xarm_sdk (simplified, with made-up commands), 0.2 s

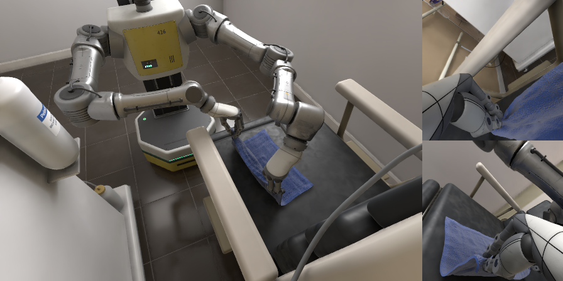R 573 194 676, 30 13 -94, 36 90 24, 0, tips 16 39 136, 25 54 136, 6 53 137, -11 51 132. L 827 229 677, 26 9 -96, -34 94 -1, 0, tips 17 -42 135, 26 -54 136, 6 -55 137, -11 -51 131. Camera 1044 -33 1299, -59 16 -79, 32 94 -5
right.set_servo_cartesian([573.4, 193.8, 676.5, 165.6, 12.7, 154.8])
right.set_gripper_position(0)
right.move_thumb(16.5, 38.8, 135.6)
right.move_index(24.9, 54.2, 135.8)
right.move_middle(5.9, 53.2, 136.5)
right.move_ring(-11.2, 50.9, 131.5)
left.set_servo_cartesian([826.8, 229.0, 677.1, -179.7, 16.0, -160.1])
left.set_gripper_position(0)
left.move_thumb(17.1, -42.3, 135.0)
left.move_index(26.1, -54.3, 135.8)
left.move_middle(5.7, -55.1, 137.3)
left.move_ring(-11.0, -51.5, 131.5)

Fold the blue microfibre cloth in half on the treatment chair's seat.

right.set_servo_cartesian([573.5, 193.9, 676.8, 165.6, 12.7, 154.7])
right.move_thumb(18.5, 58.9, 128.6)
right.move_index(23.0, 43.9, 132.0)
right.move_middle(5.7, 46.2, 132.8)
right.move_ring(-11.1, 51.4, 131.6)
left.set_servo_cartesian([826.8, 229.1, 677.4, -179.7, 16.0, -160.1])
left.move_thumb(19.2, -60.9, 128.9)
left.move_index(22.9, -44.1, 131.3)
left.move_middle(5.5, -46.3, 132.7)
left.move_ring(-11.0, -52.2, 131.5)
